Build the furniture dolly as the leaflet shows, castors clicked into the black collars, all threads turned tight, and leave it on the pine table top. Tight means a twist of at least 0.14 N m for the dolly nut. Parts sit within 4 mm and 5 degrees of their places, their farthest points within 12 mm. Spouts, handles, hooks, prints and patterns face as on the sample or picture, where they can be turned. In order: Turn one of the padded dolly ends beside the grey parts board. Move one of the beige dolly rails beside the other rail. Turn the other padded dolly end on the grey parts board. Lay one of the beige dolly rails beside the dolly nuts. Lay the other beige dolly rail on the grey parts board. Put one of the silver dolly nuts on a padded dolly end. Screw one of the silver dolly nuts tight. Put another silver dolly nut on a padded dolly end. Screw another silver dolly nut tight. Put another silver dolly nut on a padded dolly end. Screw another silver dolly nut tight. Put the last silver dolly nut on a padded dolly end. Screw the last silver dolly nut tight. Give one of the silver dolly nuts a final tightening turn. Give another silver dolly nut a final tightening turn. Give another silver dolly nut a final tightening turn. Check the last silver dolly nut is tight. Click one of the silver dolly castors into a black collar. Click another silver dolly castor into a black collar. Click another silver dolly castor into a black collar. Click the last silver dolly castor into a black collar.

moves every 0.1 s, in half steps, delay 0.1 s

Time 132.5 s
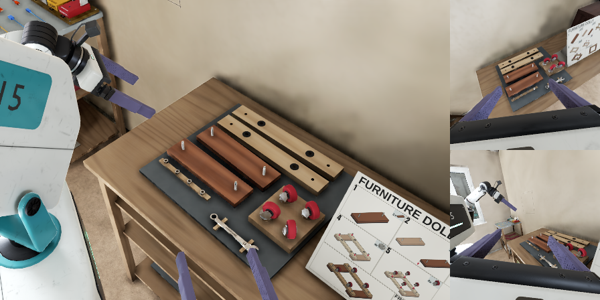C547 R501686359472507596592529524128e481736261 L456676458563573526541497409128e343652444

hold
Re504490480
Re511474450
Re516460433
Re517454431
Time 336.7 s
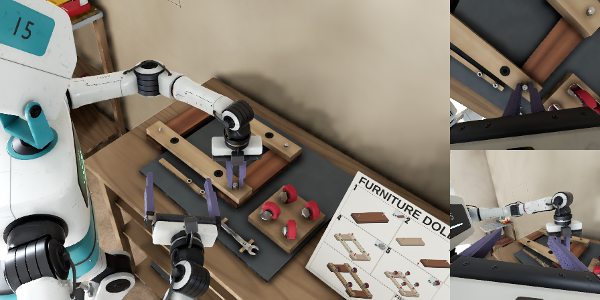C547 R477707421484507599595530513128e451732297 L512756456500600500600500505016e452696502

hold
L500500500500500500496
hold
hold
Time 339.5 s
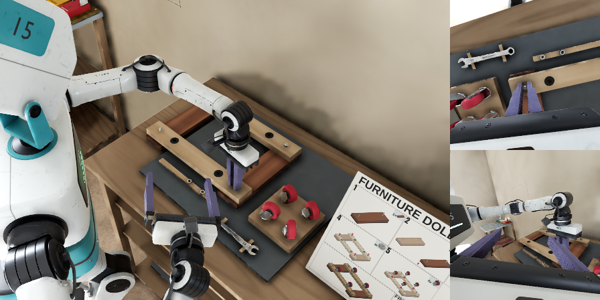C547 R477707421484507599595529513128e451732297 L512756456500600499443501582012e452692502

L501500503502606501500
L501500503500606500500
L502500501500600500510
L502500501501562498509
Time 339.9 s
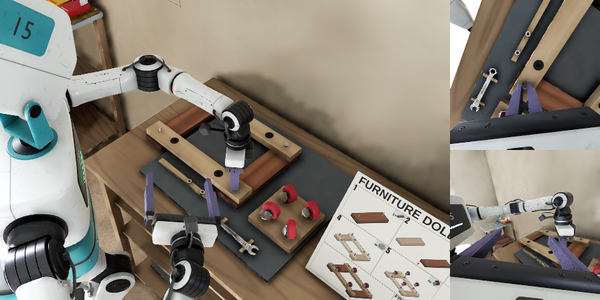C547 R477707421484507599595529513128e451732297 L512756456500600500519500598012e452692502

L502500501501522498500
L502500501500504500500
hold
hold
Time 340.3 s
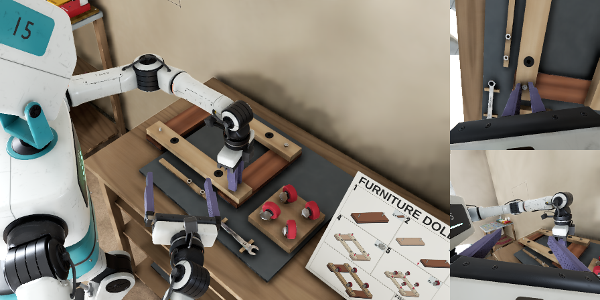C547 R477707421484507599595529513128e451732297 L512756456500600500546500589022e452691502

L499500497500492500500
L500500500500460500500
L500500500500426500500
L500500500500410500500
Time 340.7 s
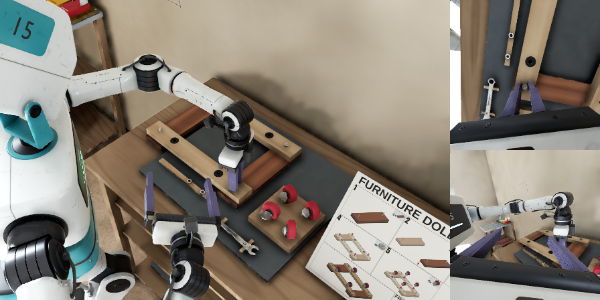C547 R477707421484507599595529513128e451732297 L512756456500600500534500594021e453691502

L500500500500408500500
L500500500500408500500
L500500500500414500500
L500500500500446500500
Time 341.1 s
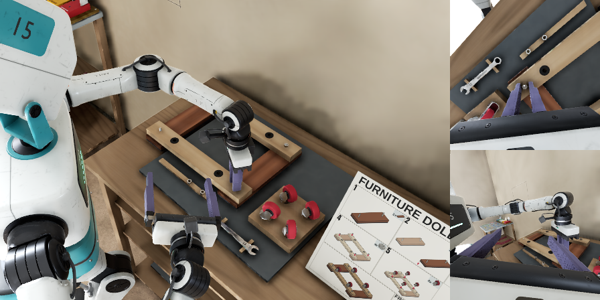C547 R477707421484507599595529513128e451732297 L512756456500600500467500594021e453692502

hold
hold
L500500500500500500495
hold
hold
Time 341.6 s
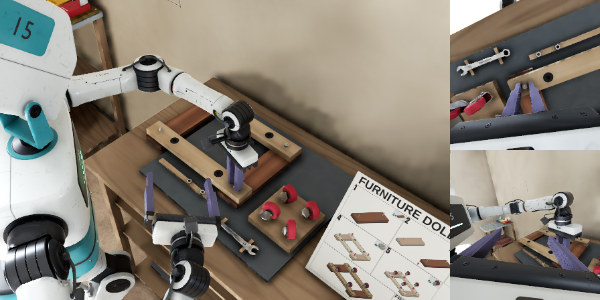C547 R477707421484507599595529513128e451732297 L512756456500600500445500584021e453692502

hold
L500500500500502500495
hold
L499500502500500500496
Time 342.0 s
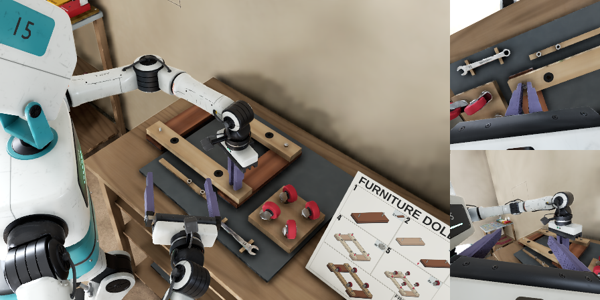C547 R477707421484507599595530513128e451732297 L512756456500600500446500584012e453692502

hold
hold
hold
L500500500500538500504
L500500500500578500500
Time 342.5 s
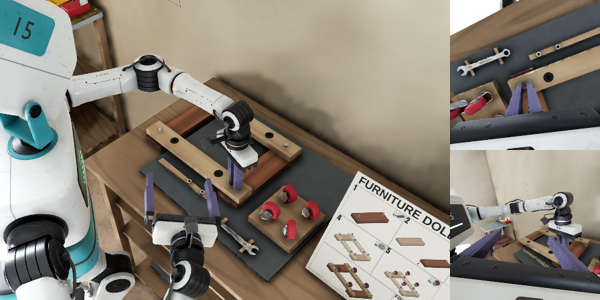C547 R477707421484507599595530513128e451732297 L512756456500600500446500584012e453692502

L499500502500592500500
L499500502500586500500
L499500502500552500500
L499500502502518501500
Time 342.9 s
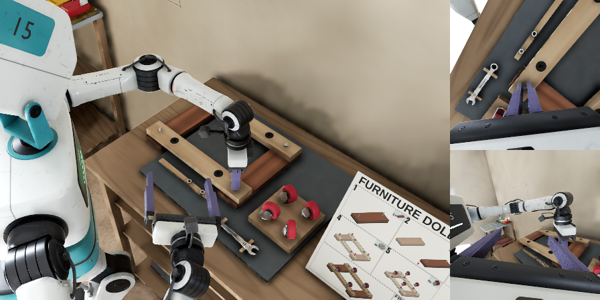C547 R477707421484507599595529513128e451732297 L512756456500600500504500600012e452692502

hold
hold
L499500502500538500500
L499500502500572500500
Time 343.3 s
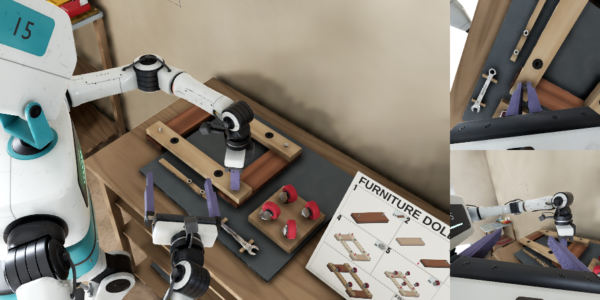C547 R477707421484507599595530513128e451732297 L512756456500600500513500599012e453691502

L499500502500552500500
L499500502500518500500
hold
hold
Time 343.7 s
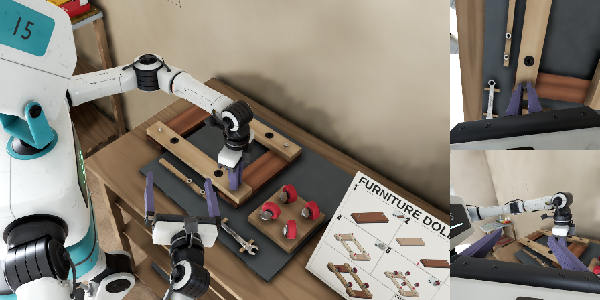C547 R477707421484507599595529513128e451732297 L512756456501600500546500589012e452691502

L499500502501500503510
L499500502501500503509
hold
L499500502500498500500
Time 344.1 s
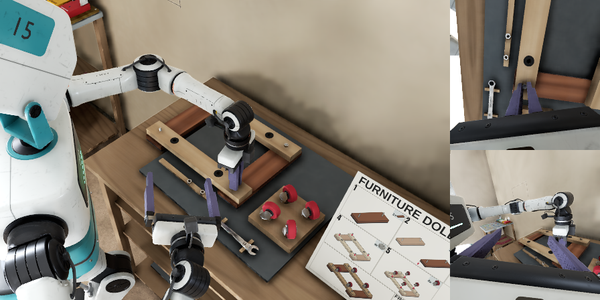C547 R477707421484507599595530513128e451732297 L512756456500600500546500589012e453691502

hold
hold
L499500497500494500500
L500500500500462500500
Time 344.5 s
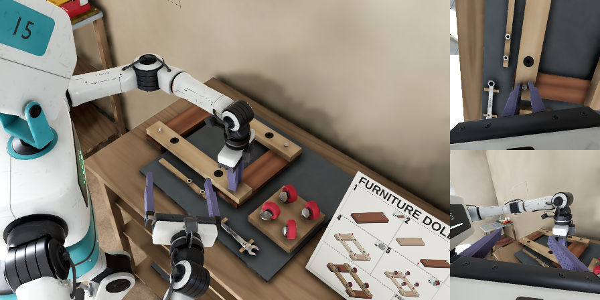C547 R477707421484507599595529513128e451732297 L512756456500600500546500589021e452691502

L500500500500426500500
L500500500500410500500
L500500500500408500500
L500500500500408500500
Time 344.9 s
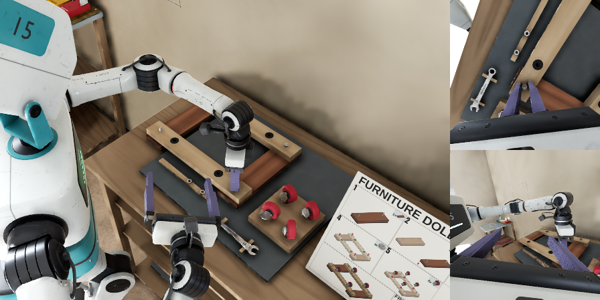C547 R477707421484507599595529513128e451732297 L512756456500600500502500600021e453692502

L500500500500414500500
L501500498500446500500
hold
L500500500
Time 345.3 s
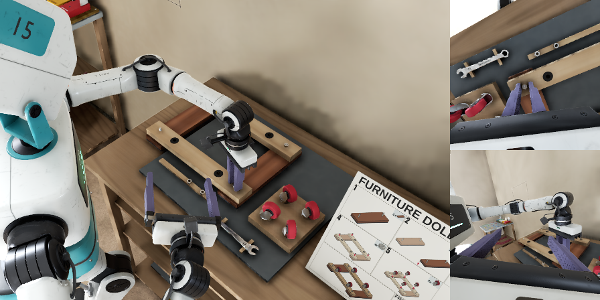C547 R477707421484507599595529513128e451732297 L512756456500600500447500585021e453692502

L499500502500500500495
hold
L500500500
L500500500500500500495
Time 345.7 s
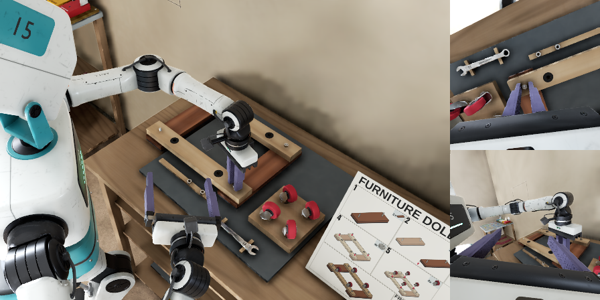C547 R477707421484507599595529513128e451732297 L512756456500600500446500584016e453692502

hold
L499500502500500500496
hold
hold
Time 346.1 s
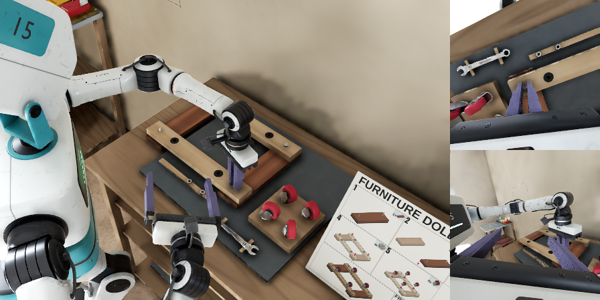C547 R477707421484507599595529513128e451732297 L512756456500600500446500584012e453692502

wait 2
L500500500500540500504
L500500500500578500500
L499500502500592500500
L499500502500586500500
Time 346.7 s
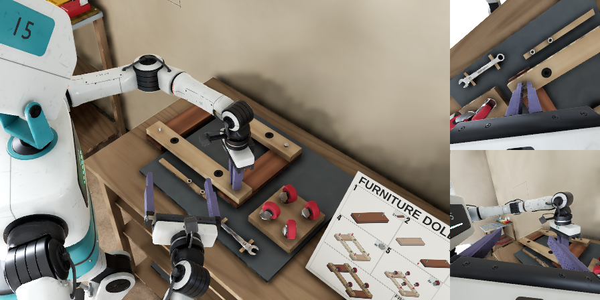C547 R477707421484507599595529513128e451732297 L512756456500600500472500596012e453692502

L499500502500554500500
hold
hold
hold
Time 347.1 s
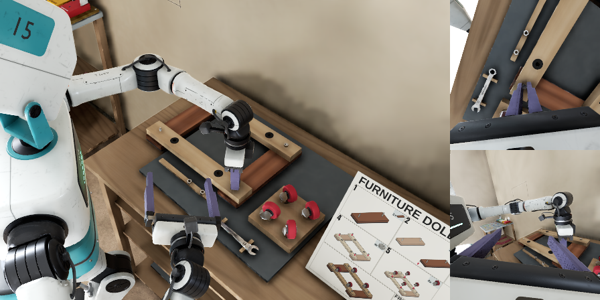C547 R477707421484507599595529513128e451732297 L512756456500600499513501599012e452692502

L499500502502538501500
L499500502502572501500
L499500502502554501500
L499500502500520500500
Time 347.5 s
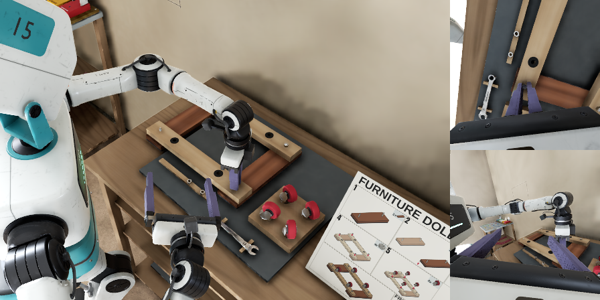C547 R477707421484507599595530513128e451732297 L512756456500600500538500593012e452691502

L499500502500506500500
hold
hold
L499500502502502501510
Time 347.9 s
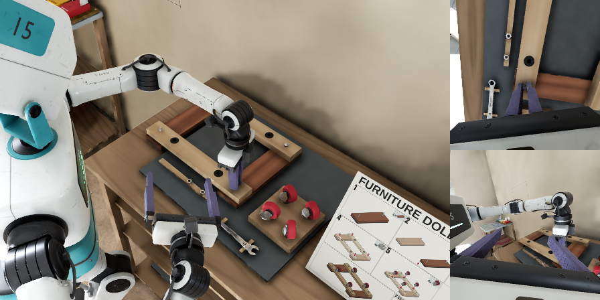C547 R477707421484507599595529513128e451732297 L512756456500600499546501589012e452691502

L499500502502502501509
hold
hold
L500500500
